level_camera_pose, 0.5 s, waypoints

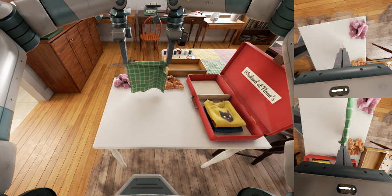R 118 317 552, 0 100 -1, 0 1 100, 1. L -117 316 551, 1 100 -1, 0 1 100, 2. Base. Head 0 48. Camera 587, 0 75 66, 100 0 0
R529579388500600499500501600001 L471579388501600499500501600002 B500500500 E500500

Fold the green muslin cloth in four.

R530593375500600503500497600000 L471593375500600502500498600002
